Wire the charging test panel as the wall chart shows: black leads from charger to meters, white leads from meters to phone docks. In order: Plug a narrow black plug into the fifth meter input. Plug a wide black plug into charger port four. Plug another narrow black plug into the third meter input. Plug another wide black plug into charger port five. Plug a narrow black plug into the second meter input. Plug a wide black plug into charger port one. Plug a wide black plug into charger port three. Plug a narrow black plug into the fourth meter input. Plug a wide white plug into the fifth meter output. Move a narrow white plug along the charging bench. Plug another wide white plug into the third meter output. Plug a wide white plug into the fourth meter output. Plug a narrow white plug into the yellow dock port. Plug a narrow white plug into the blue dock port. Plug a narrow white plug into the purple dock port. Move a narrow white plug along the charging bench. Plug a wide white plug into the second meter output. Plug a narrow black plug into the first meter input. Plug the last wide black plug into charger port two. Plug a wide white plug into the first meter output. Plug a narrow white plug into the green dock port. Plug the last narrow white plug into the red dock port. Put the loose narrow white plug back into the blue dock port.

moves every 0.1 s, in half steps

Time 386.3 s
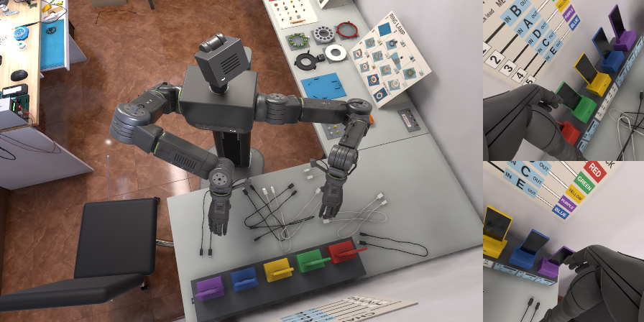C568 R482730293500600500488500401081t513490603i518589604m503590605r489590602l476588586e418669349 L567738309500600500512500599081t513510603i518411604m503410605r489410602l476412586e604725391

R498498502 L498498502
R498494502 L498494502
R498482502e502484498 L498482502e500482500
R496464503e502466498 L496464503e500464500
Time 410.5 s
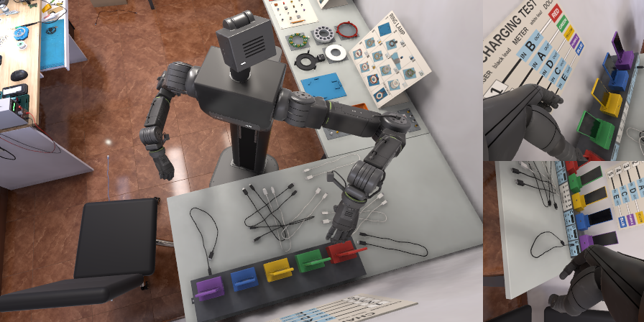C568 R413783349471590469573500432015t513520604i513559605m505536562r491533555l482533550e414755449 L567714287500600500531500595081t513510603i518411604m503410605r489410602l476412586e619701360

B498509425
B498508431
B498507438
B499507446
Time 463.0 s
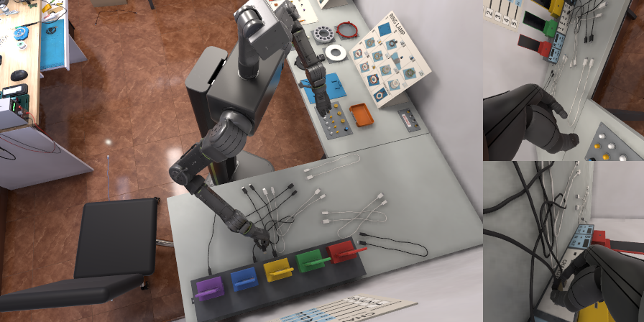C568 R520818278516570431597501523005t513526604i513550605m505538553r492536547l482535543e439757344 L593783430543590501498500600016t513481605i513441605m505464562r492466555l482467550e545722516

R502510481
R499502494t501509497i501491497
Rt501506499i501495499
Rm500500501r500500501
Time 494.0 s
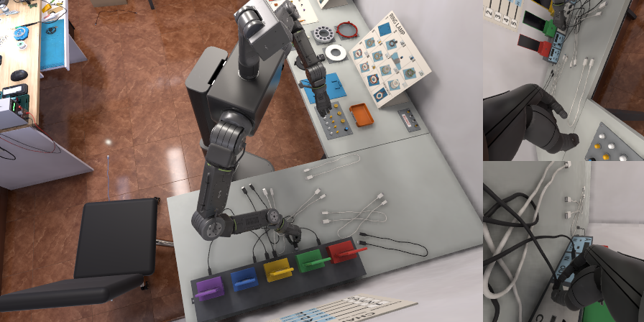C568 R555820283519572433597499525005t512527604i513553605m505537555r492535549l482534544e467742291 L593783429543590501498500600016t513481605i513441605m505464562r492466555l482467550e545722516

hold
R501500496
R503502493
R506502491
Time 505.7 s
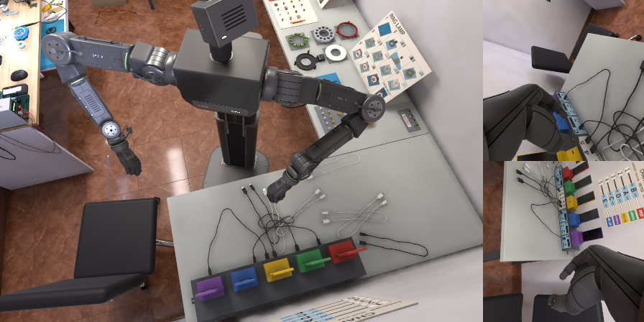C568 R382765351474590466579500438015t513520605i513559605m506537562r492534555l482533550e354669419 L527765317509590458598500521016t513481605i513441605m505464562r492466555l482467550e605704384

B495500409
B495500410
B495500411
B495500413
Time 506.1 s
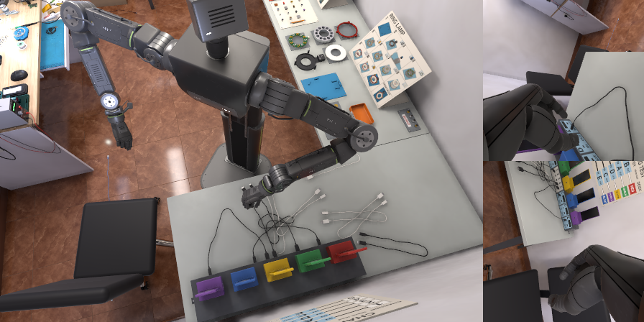C568 R370765381466590474560500420015t513520605i513559605m506537562r492534555l482533550e360669454 L502765312498590457600500495016t513481605i513441605m505464562r492466555l482467550e594704357

B495500415
B495499418
B495499420
B495500423
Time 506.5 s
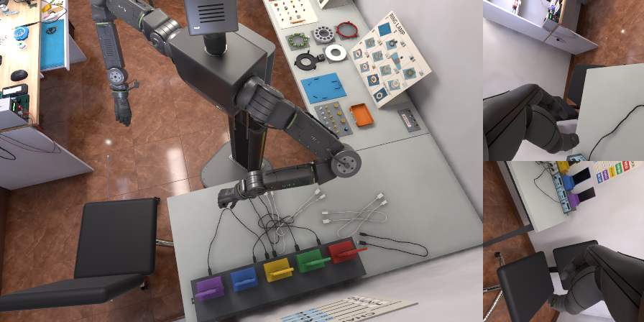C568 R366765411461590482540500408015t513520605i513559605m506537562r492534555l482533550e373669484 L478765312488590459596500472016t513481605i513441605m505464562r492466555l482467550e578704335

B495500425
B496500429
B496500432
B496500436
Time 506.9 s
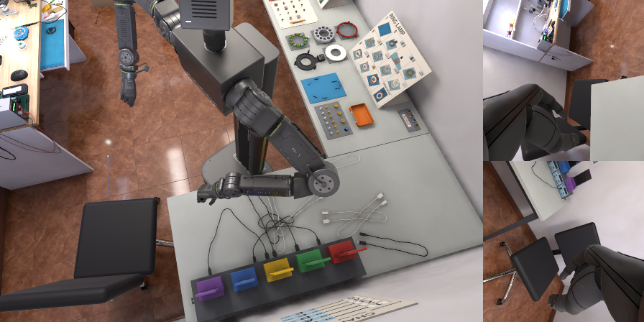C568 R369765436458590491521500402015t513520605i513559605m506537562r492534555l482533550e390669507 L459765317480590462589500454016t513481605i513441605m505464562r492466555l482467550e560704319

B496500439
B497500444
B497500448
B498499452
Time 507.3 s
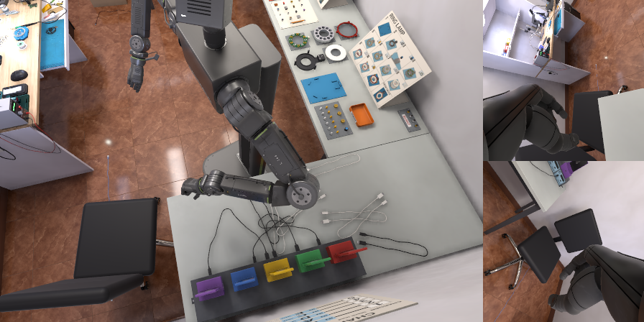C568 R374765455457590497506500400015t513520605i513559605m506537562r492534555l482533550e407669522 L444765324475590466580500440016t513481605i513441605m505464562r492466555l482467550e544704309

B498499456
B498500461
B497500466
B498500471
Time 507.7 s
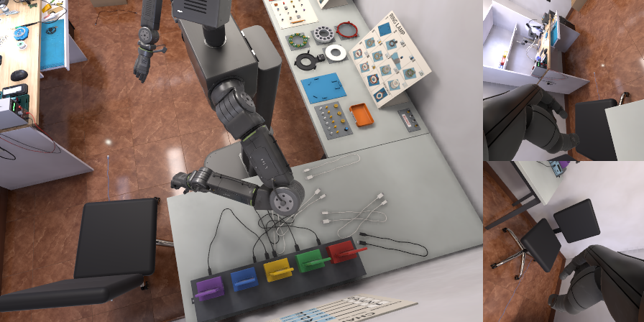C568 R379765468457590502495500400015t513520605i513559605m506537562r492534555l482533550e420669531 L435765330471590469573500432016t513481605i513441605m505464562r492466555l482467550e532704304

B499500476
B499500481
B499500486
B499500491
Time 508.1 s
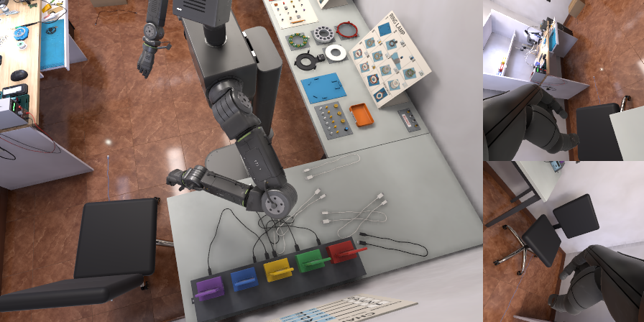C568 R382765473457590504490500401015t513520605i513559605m506537562r492534555l482533550e427669535 L431765333469590470570500428016t513481605i513441605m505464562r492466555l482467550e526704302

hold
hold
hold
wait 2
Le484476483
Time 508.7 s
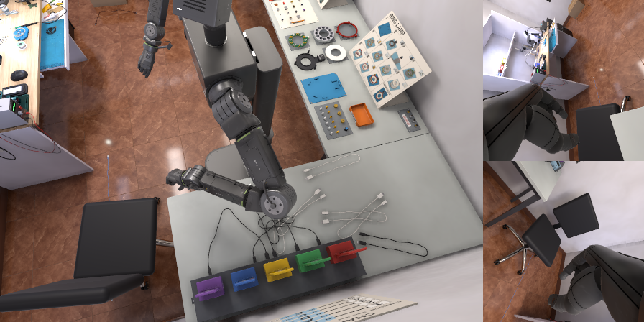C568 R382765474457590504489500401015t513520605i513559605m506537562r492534555l482533550e428669536 L430765333469590470569500428016t513481605i513441605m505464562r492466555l482467550e525704302

Le467450466
Le453432456
Le449432459
Le452436464
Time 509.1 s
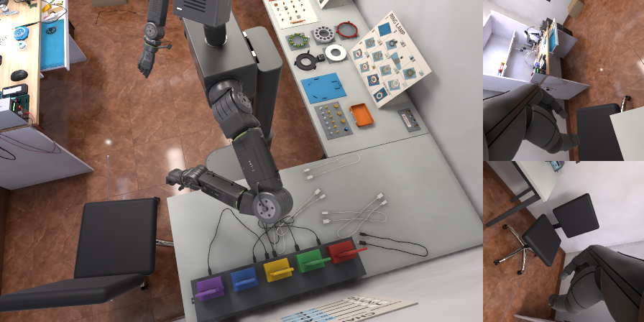C568 R382765474457590504489500401015t513520605i513559605m506537562r492534555l482533550e428669536 L431765333469590470569500428016t513481605i513441605m505464562r492466555l482467550e519695296

Le456448474
Le464458481
Le471468487
hold
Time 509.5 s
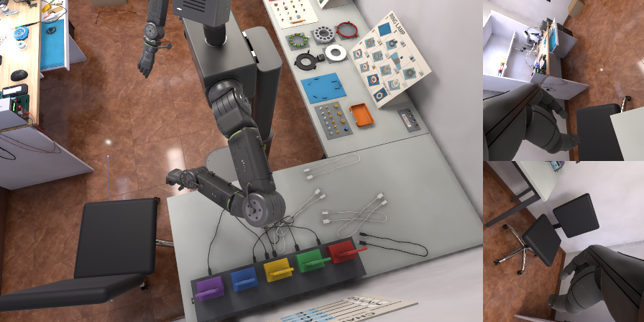C568 R382765474457590504489500401015t513520605i513559605m506537562r492534555l482533550e428669536 L430765333469590470569500428016t513481605i513441605m505464562r492466555l482467550e512688292

hold
Re498500500 Le491492496
hold
hold
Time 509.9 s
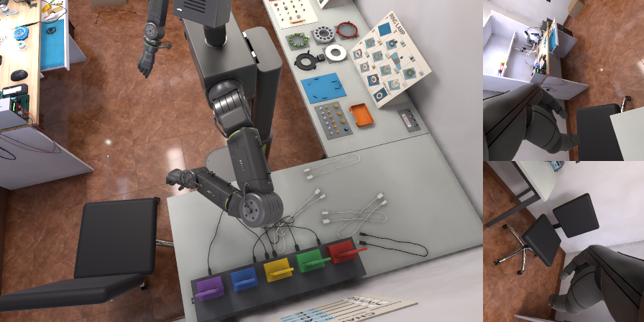C568 R382765474457590504489500401015t513520605i513559605m506537562r492534555l482533550e428669536 L430765333469590470569500428016t513481605i513441605m505464562r492466555l482467550e510686291

hold
hold
hold
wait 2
Re498500500 Le491490498
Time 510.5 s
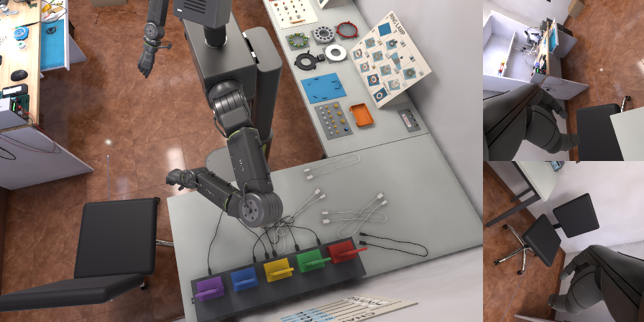C568 R382765474457590504489500401015t513520605i513559605m506537562r492534555l482533550e428669536 L430765333469590470569500428016t513481605i513441605m505464562r492466555l482467550e510686291

hold
L513506502498508502500
L535518503496524503500
L560534507495540505500
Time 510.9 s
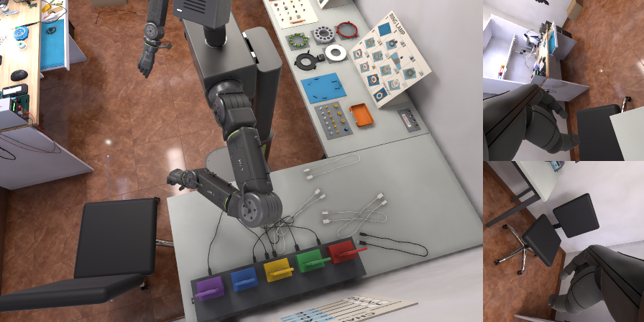C568 R382765474457590504489500401015t513520605i513559605m506537562r492534555l482533550e428669536 L432766333467590471566500425016t513481605i513441605m505464562r492466555l482467550e510684291

Re498500500 L579546509496556509500e524480506
Re498500500 L587548509496562511500e526486507
Re498500500 L585544508496560509500e531494510
L583542508495556507500
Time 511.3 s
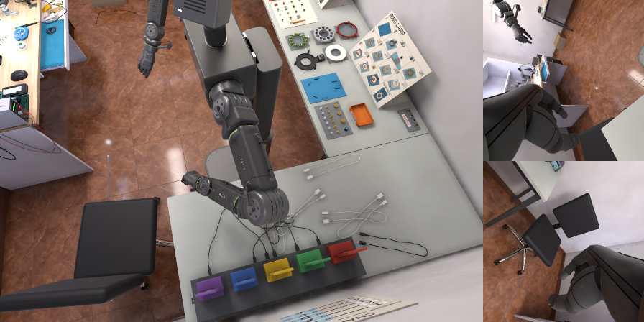C568 R382765474457590504489500401015t513520605i513559605m506537562r492534555l482533550e428669536 L443773335455587480542501409016t513481605i513441605m505464562r492466555l482467550e514681292

L583542508498558509500
L587542509498562511500
L591542509500568512500
L593540508500570512500e487504494
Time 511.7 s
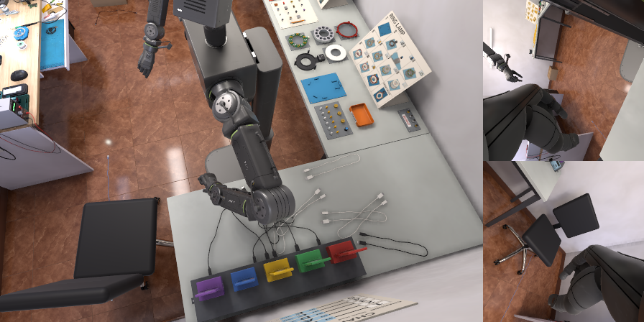C568 R382765474457590504489500401015t513520605i513559605m506537562r492534555l482533550e428669536 L456779336446584495508500400016t513481605i513441605m505464562r492466555l482467550e518682293

L591540507502570512500
L587538505502570512500
L581542507504570511500
L576544505506570511500
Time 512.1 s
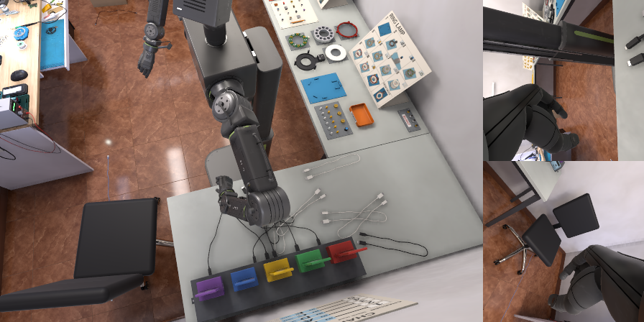C568 R382765474457590504489500401015t513520605i513559605m506537562r492534555l482533550e428669536 L473787339443579523463500407016t513481605i513441605m505464562r492466555l482467550e514684292

L583558508506562509500
L591576509505554507500
L594594512505548505500e447578502
L588604511505546505500e445594511
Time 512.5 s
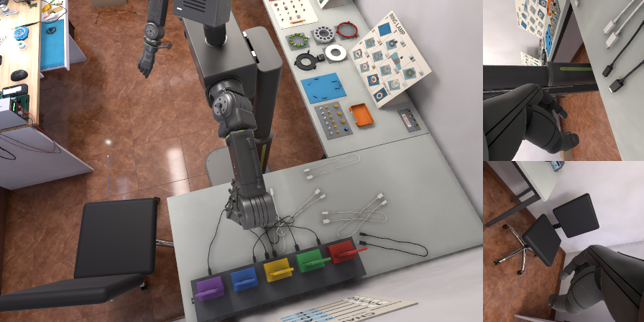C568 R382765474457590504489500401015t513520605i513559605m506537562r492534555l482533550e428669536 L488798341450575544434500425016t513481605i513441605m505464562r492466555l482467550e506693291

L571600511505542505500
L550590506505538505500
L527578503503534504500
L513568502503532504500
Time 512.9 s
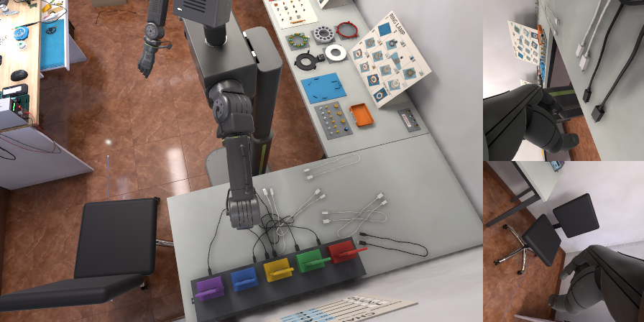C568 R382765474457590504489500401015t513520605i513559605m506537562r492534555l482533550e428669536 L498813342459572556420500440016t513481605i513441605m505464562r492466555l482467550e498708295

L504546501500522502500
L500524500500512500500
L500508500
hold
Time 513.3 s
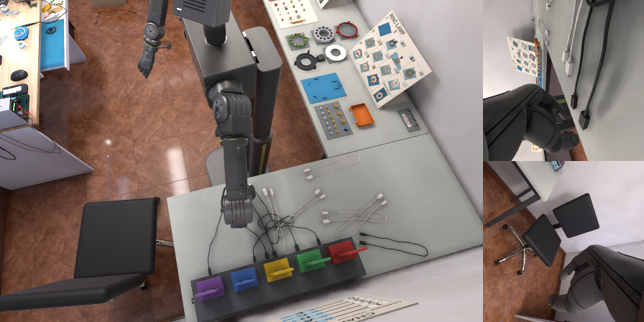C568 R382765474457590504489500401015t513520605i513559605m506537562r492534555l482533550e428669536 L499820342465571562413500451016t513481605i513441605m505464562r492466555l482467550e494714297

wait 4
L502500500
hold
hold
L502500500
hold
hold
L507514503
